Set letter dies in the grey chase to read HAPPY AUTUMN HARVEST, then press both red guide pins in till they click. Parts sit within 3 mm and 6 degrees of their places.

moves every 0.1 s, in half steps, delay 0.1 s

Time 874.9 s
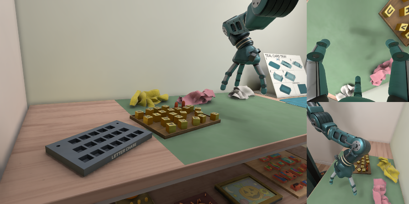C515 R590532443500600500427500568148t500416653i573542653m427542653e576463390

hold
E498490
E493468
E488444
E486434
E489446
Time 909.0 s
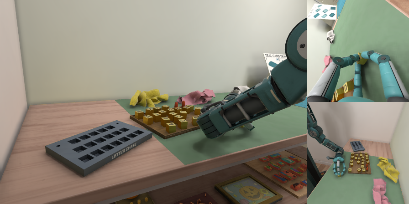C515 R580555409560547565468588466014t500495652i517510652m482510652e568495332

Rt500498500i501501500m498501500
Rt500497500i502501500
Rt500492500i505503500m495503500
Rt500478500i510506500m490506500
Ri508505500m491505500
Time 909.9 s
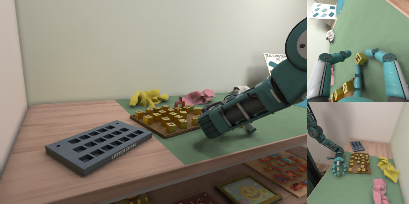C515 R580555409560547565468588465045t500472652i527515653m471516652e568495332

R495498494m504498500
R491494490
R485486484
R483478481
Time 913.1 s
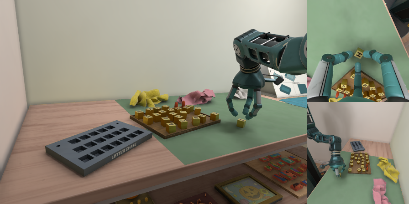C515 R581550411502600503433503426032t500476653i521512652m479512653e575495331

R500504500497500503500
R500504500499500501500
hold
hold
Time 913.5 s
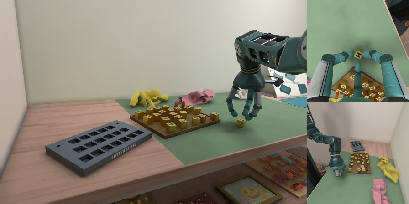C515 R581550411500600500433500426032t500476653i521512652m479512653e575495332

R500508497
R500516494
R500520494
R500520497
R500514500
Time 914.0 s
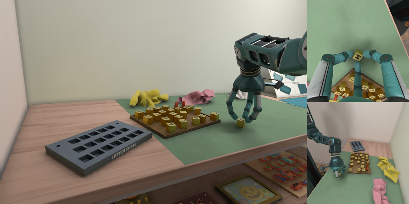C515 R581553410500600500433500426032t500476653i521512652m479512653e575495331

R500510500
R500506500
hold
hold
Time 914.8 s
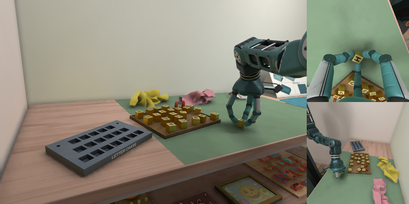C515 R581556410500600500433500426026t500479653i519511653m481511653e575495332

Rt500505500i500500499m501500500
Rt500503499i496498498m505497498
Rt500505497i491495496m509495495
Rt500507496i487492494m514492493
Rm513493493
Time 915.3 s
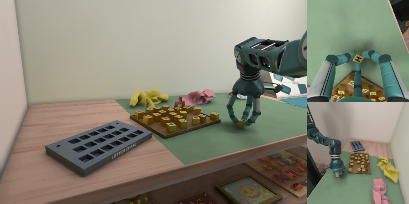C515 R581556410500600500433499426022t500483653i518511652m483510653e575495332

hold
hold
R500480500m512494494
R499460499i488494494m512494494
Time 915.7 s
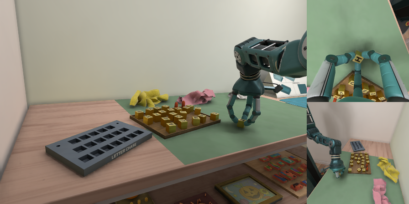C515 R581556410500600500433499426021t500483652i518510652m483510653e575495332

R492434497500498500500
R481418493500492500500
R453422483500480500500
R424442469500468500500
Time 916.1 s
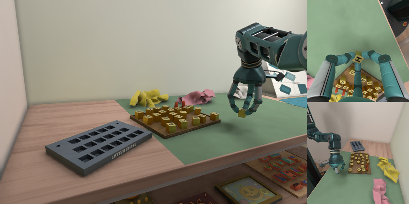C515 R580543410500600500434500425021t500483652i518510652m483510653e575495331

R406464461500462500500i488495495m513494494
R397476461500460500500i488495495m513494494
R396488459499458501500i488495495m513494494
R394496461499458501500i488495494m513495494
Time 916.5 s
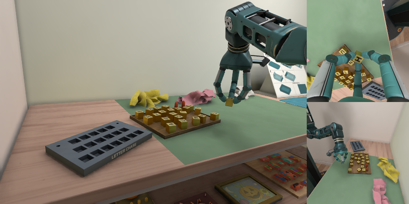C515 R562534403500600501455501411021t500483652i518510652m483510653e574495327

R394500461499460501500i488495494m513495494
R394500461499460501500i487495494m513495494
R394500461499458501500i488495495m513495494
R396502459499460501500i488495495m513495494
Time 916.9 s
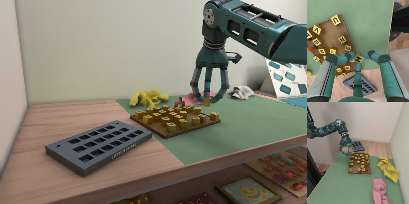C515 R540534394501600500483500401021t500483652i518510652m483510653e574495326

R394500461500460503500i488495495m513495494
R393500459500460503500i487495494m513495493
R394500461500458500500i487495494m513495493
R394500461500458500500i487495495m513495494
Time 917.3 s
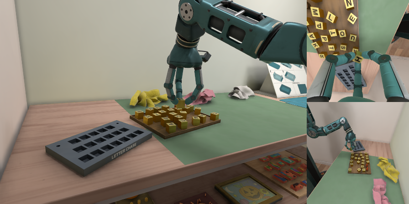C515 R519534386500600500512500401021t500483652i518510652m483510653e569495328

R394498461499460501500i487495494m513496494
R396500459499460501500i487495494m513496494
R396500459500460503500i487495494m513496494
R396498459500460503500t500505497i487496494m513496494
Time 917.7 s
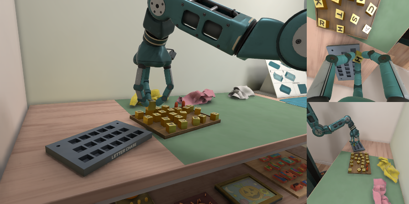C515 R497534378501600500540500408021t500483652i518510652m483510652e559493331

R396498459499460501500i487496494m513496494
R396498462499460501500i487496494m513496494
R399500462499460501500t500505498i488496495m514496494
R404500463500462503500i488496495m514496494
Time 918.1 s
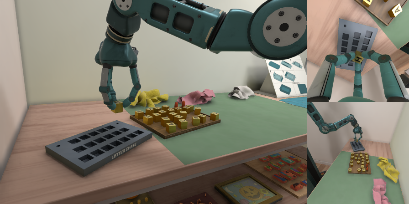C515 R475534369501600500565499424021t500483651i517510652m483510652e547490333

R417500467500472503500i487496495m514496494
R433500474500482503500i487496495m514496494
R456500484500490500500i487496494m514496494
R478502490500496500500i487496494m514496494
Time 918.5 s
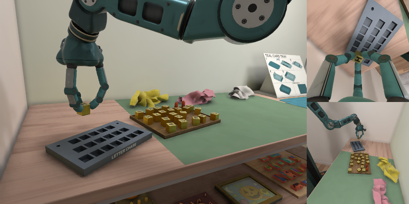C515 R457534362500600500579500439021t500483651i518510652m483510652e535484334

R492504497i487496494m514496494
R497504500i487496495m514496494
R500502500i487496495m514496494
Ri487496494m514496494
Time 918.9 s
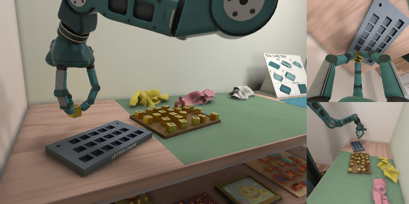C515 R454535361501600500580500441021t500483651i518510652m483510652e532482334

Ri486496494m514496494
Ri486496494m514496494
R501502501t500504498i487496494m514496494
R500514497i487496494m514496494
R499530496500500497500i487496494m514496494
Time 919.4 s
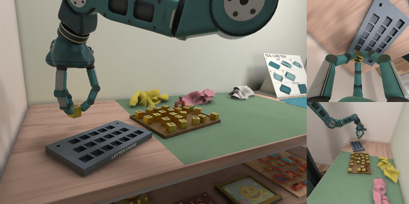C515 R454535361500600500580500441021t500483651i518510652m483510652e532483334

R499542493i487496494m514496494
R496546493500500497500i487496494m514496494
R499538496i487496494m514496494
R499522499501500499500i487496495m514497494
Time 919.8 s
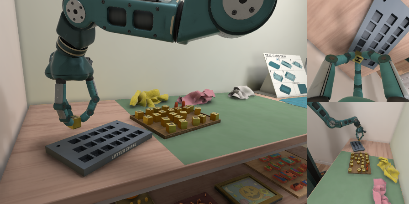C515 R454543360502600500580498441021t500483651i517510652m483510652e531482334

R500510500i487496495m514497494
R501504499i487497495m514497494
Rt500504499i486496494m514497494
Ri486496494m514497494
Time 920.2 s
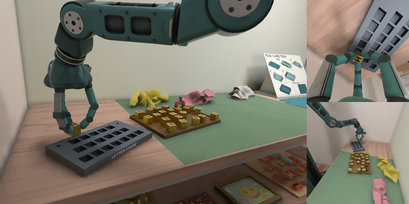C515 R454547360503600501580498441021t500483651i518510652m483510652e530481334

Ri486496494m514497494
Ri486496494m514497494
R500500500i486496494m514497494
R500506500i486496494m514497494
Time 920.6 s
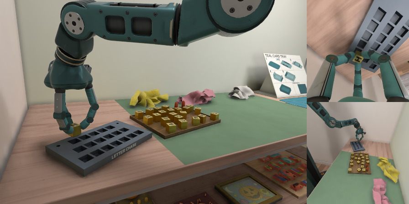C515 R454547360503600501580498441021t500483652i518510652m483510652e530482334

R500512500i486496494m514497494
R500516500499500501500i486496494m514497494
R500514500i486497494m514497494
R500512500i486497494m514497494
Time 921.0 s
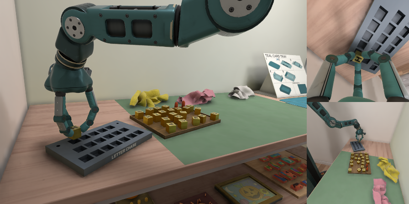C515 R454549360503600500580498441021t500483652i518510652m483510652e530481334

R500510500i486497494m514497494
R500508500i486497494m514497494
R500508500i486497494m514497494
R500508500i486497494m514497494
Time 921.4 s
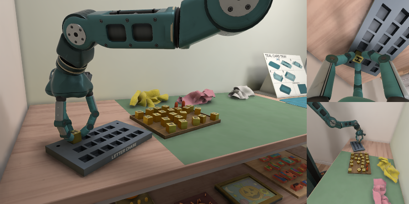C515 R454551360502600500580498441021t500483652i518510652m483510652e530481334

R501510501i486497494m514497494
R500508500i486497494m514497494
R500504500i486497494m514497494
R500502500i486497494m514497494
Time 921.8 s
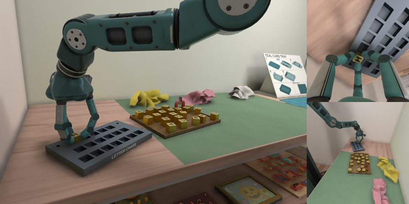C515 R454553360502600500580498441021t500483652i518510652m483510652e529481334

Rt500503498i486497494m514497494
Ri486497494m514497494
Ri486497494m514497494
Rt500503499i489498496m511498496
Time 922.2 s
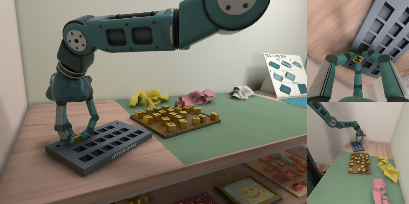C515 R454554360502600500580498441021t500483652i518510652m483510652e529481334

Rt500501500i496499499m504499499
Rt500499500i501500500m499500500
Rt500499500i501501500m499501500
Rt500498500i501501500m499501500
Rt500497500i502501499m498501499
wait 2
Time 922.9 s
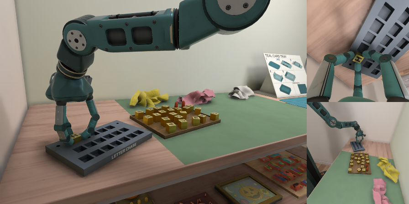C515 R454554360502600500580498441027t500480652i520512652m481511652e529481334

R500498500t500498500i500500501
R501482499
R504464502500502500500t500497500i500500501m499501500
R520450519500510500500
R542446540500522500500t500498501
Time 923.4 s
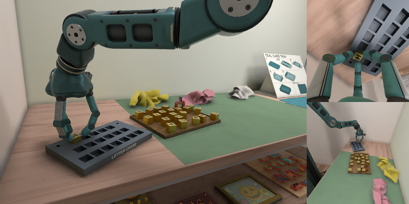C515 R454550360502600500580498440030t500477652i521512653m480512652e530482334

R565456560500532500500
R578472572500538500500
R587488578500540500500
R585494579501540501500
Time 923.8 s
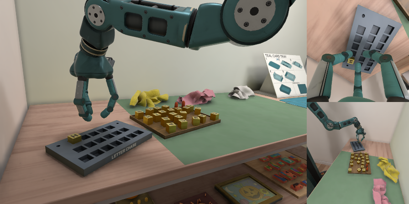C515 R466541371501600500566499425032t500475653i521512653m479512652e539486336

R585500579501540501500
R585504579500540500500
R584510578501538499500
R580516573501536499500
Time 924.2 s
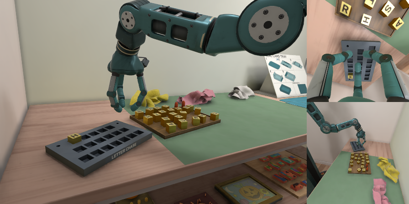C515 R483541387500600499542499409032t500475653i521512653m479512652e548489339

R564524558501530499500
R547530543501524499500
R527528524501514499500
R511522509500506500500
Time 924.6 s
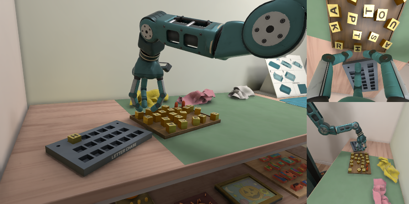C515 R497545400500600500521500402032t500475653i521512653m479512652e552490342

R503514503
hold
R500502500
hold
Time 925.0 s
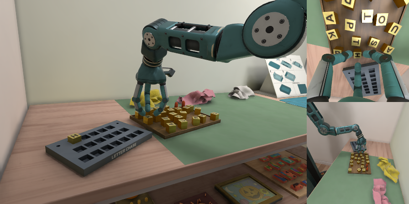C515 R499549401500600499518499402032t500475653i521512653m479512652e553490342

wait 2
R499508499
R499516499
R500518500
R499518501501500501500
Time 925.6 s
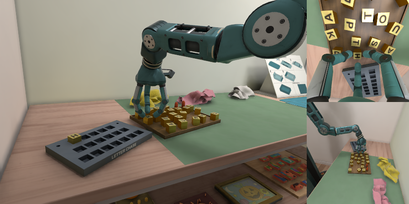C515 R499550401500600500519500402032t500475653i521512653m479512652e553490342

R499514501
R500510500
R500506500
hold
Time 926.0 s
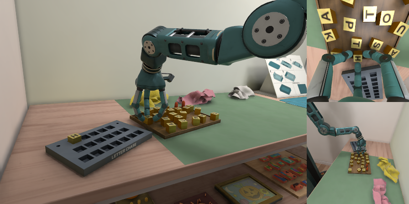C515 R498553401500600500519500402032t500475653i521512653m479512652e553490342

hold
Rt500504500i497498500m502499501
Rt500506500i495497500m503498501
Rm504498500
